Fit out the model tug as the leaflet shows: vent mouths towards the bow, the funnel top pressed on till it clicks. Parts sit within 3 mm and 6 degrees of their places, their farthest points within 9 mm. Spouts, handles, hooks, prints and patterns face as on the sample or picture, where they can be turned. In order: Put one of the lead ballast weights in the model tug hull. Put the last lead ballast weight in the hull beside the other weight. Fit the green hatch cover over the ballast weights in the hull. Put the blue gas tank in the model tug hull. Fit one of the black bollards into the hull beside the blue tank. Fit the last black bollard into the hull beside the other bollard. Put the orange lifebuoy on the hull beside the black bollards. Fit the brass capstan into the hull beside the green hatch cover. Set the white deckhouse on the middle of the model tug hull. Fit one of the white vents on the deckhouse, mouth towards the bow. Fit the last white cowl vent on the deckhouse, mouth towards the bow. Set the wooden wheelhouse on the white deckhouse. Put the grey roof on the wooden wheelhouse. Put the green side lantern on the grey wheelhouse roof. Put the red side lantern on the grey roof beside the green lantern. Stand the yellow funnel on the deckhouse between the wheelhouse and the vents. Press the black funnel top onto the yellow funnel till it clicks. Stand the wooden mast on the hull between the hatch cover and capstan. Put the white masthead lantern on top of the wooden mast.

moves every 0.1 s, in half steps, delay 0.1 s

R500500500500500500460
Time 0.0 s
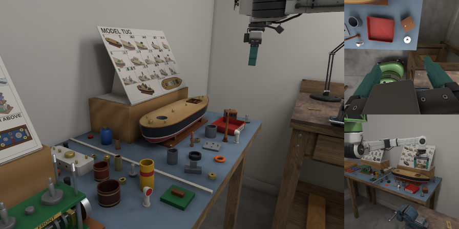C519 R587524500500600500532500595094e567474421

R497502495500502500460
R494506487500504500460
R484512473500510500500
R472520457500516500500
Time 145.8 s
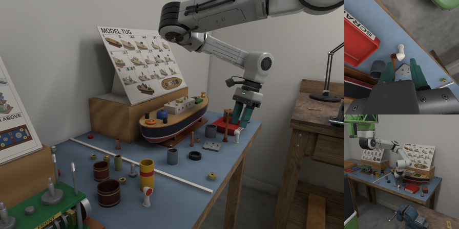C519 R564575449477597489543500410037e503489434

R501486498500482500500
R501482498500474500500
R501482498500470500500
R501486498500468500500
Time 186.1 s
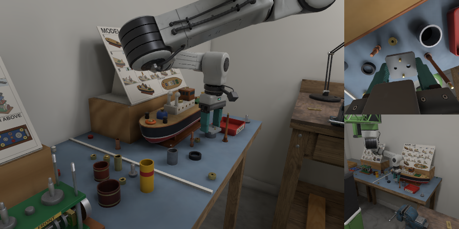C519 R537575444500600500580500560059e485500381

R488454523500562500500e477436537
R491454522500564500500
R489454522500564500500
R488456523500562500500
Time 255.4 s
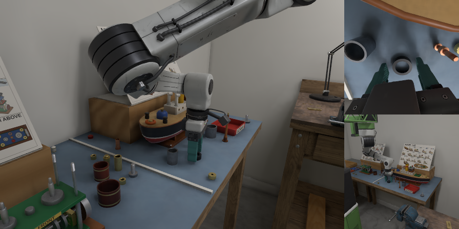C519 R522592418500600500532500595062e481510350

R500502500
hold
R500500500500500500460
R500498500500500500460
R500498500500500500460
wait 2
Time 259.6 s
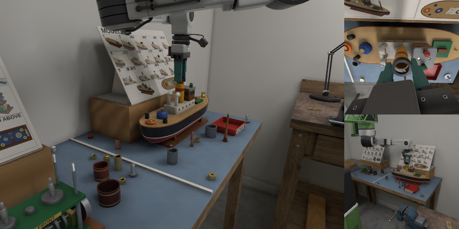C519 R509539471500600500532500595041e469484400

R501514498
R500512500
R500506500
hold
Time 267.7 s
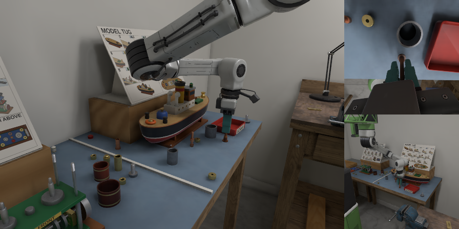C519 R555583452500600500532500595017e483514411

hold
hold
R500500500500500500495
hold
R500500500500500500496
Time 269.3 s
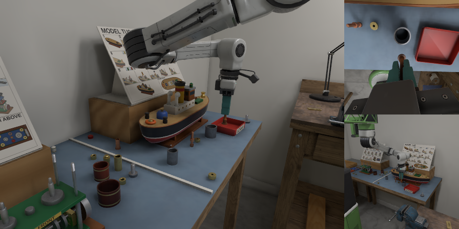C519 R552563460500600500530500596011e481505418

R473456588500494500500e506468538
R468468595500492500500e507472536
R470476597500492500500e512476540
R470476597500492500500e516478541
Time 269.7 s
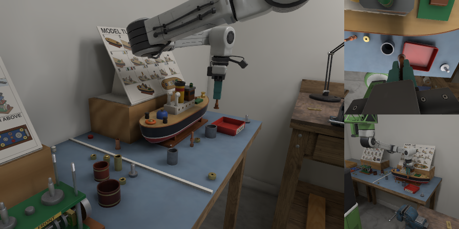C519 R546555479500600499524501597011e483499426

R470478597502492501500e518476542
R468478597502492501500e520474542
R468480597502494501500e525476546
R471484594502494501500e527478545
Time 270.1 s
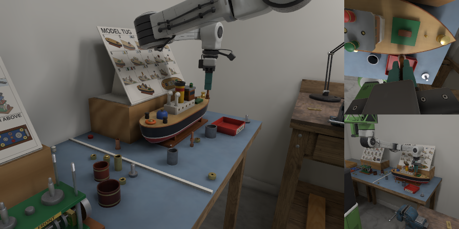C519 R539551499501600499519501598011e487494436

R474494580502494501500
R479502563502494501500
R487512540
R493514521
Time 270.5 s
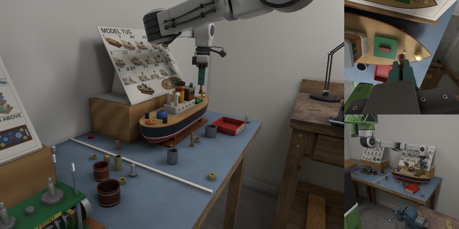C519 R535551513501600500515500599011e492492442

R498510506
R500504500
hold
hold
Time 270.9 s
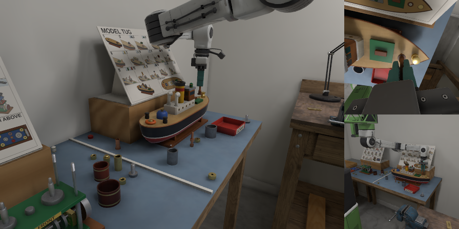C519 R534552514500600500515500599011e493493443

hold
R503504499497498501500
R503510499
R501514498
R498512499
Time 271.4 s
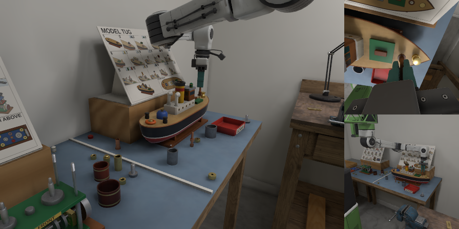C519 R535554514500600499515501599011e493493443

hold
R500502500
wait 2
R500510500
R500516500
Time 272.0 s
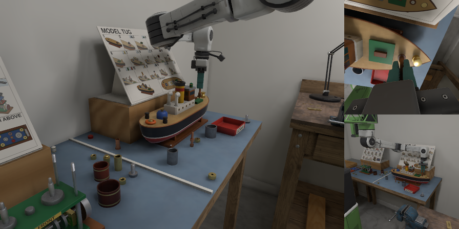C519 R535555514500600499515501599011e493494443

R500520500
R500520500
R501516498
R501508498500500500512
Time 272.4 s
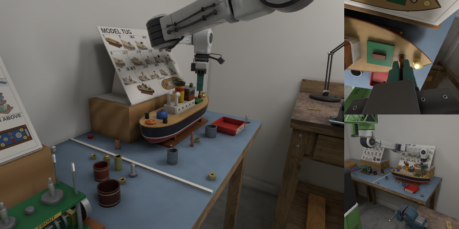C519 R535558514500600499515501599011e494496443

hold
hold
hold
hold
R502502501
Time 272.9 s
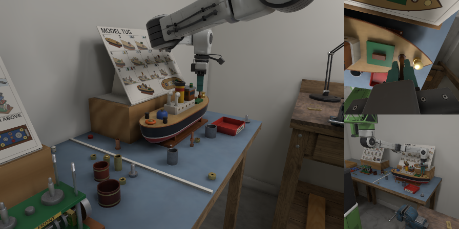C519 R535559514500600499515501599022e494496442

hold
hold
hold
R500488500
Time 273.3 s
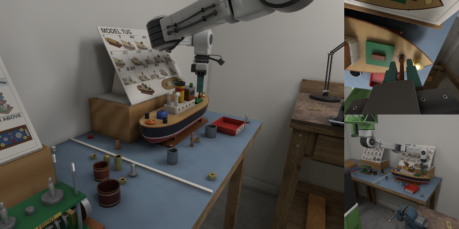C519 R535559514500600499515501599023e494496443

R500474500
R500452500e492470504
R500430500e490458505
R498408499e490450505
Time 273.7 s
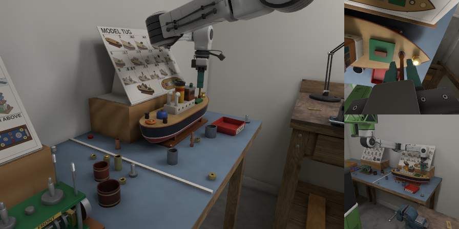C519 R535549514500600499515501599023e493491443

R496398494500500500511e489448503
R479404474e472448482
R460424449501500503500e457462458
R439454429501500504500e444480433
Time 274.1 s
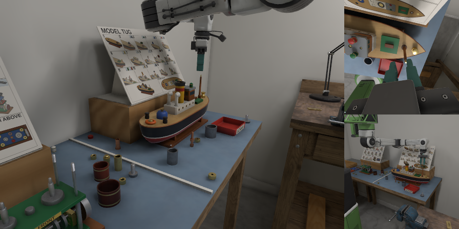C519 R530530508499600500515500599023e487481439

R430484418501500504500
R428506413499500504500
R428512411500500506500
R428514413e456504403
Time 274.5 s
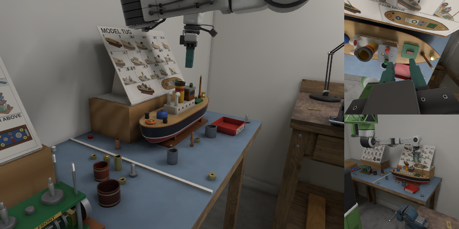C519 R516529491495600501515500599034e475482421

R426514412499500504500e461504396
R426514412499500504500e468506394
R428514413500500506500e474502394
R428514413500500506500
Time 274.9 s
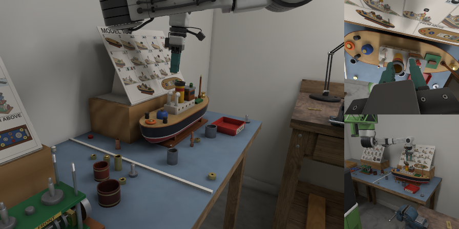C519 R500533472492600501515500599034e468483398

R428512413501500504500
R426512412501500504500
R426514412501500504500e502500385
R428514413500500506500e509492391
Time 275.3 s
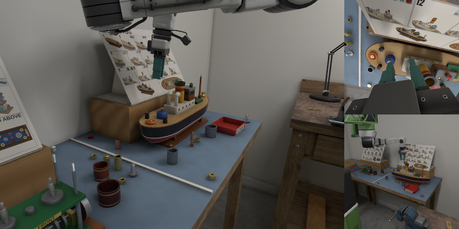C519 R484535454489599502515500599034e467484374

R428512413
R423514415499500504500
R417514420501500504500
R412512429500500506500e525496418
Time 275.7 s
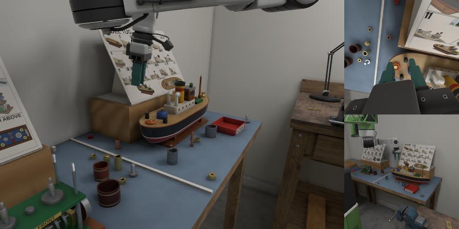C519 R468538436485599502515500599034e471485352

R408512436500500506500e523492438
R402514446500500506500e520498454
R398514453500500506500e515502469
R392512464502500507500e507500485
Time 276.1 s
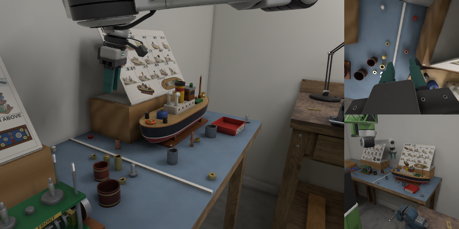C519 R448541424481598503515500599034e476484342

R388512475502500507500e500500500
R386510487e492502518
R389514499501500504500e484500535
R393530505500500506500
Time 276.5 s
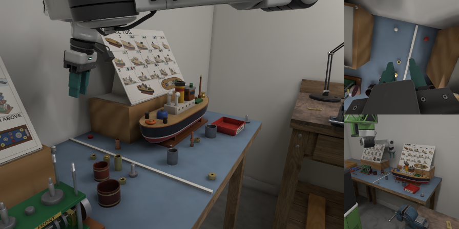C519 R424544420478598503515500599034e474484345

R403546508502500507500
R423572508
R442592508501500504500
R464606507e502550539
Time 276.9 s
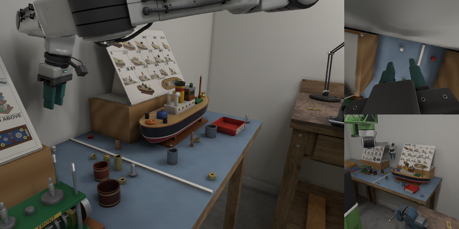C519 R407558421476597504515500599034e472492355

R477606505e505550535
R488596504e506546532
R494580504e509538524
R501556504
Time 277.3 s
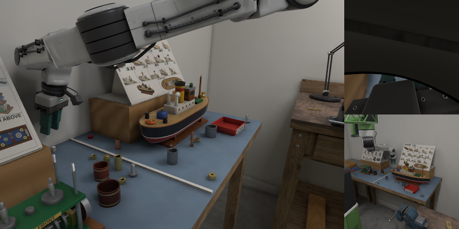C519 R403579422475597504515500599034e473501361

R501536503
R501518503
hold
hold
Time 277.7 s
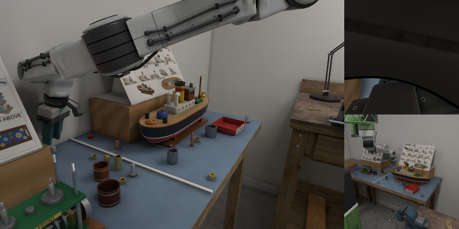C519 R403584422475597504515500599034e474504363

R502506501
R504514499
R505526497
R503534497
R501532498
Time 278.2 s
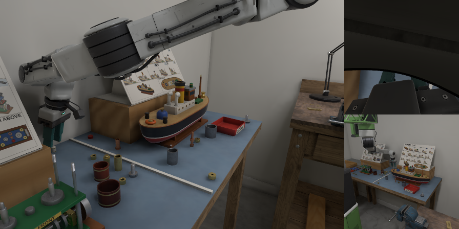C519 R404588421475597504515500599034e475506364

R500522500
hold
hold
hold
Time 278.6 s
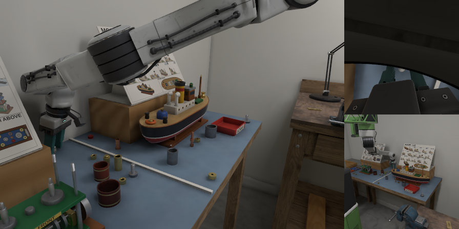C519 R404592421475597504515500599034e475508365

R500500500499500502493
hold
R500498500500500500493
R500498500
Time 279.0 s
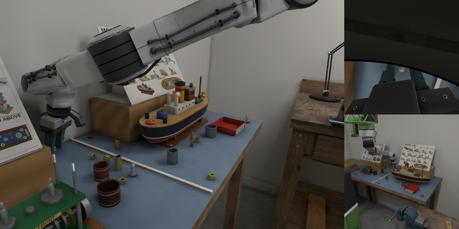C519 R404592421474597504515500599034e475508365

hold
R502500501500500500493
hold
R500500500500500500493
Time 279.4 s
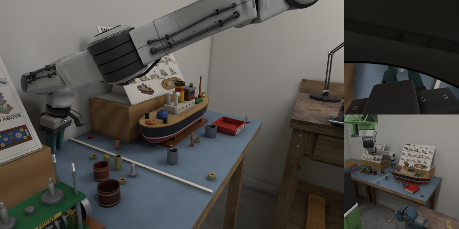C519 R404592421474597504515500599027e475508365

hold
R500498500500500500493
hold
hold
hold
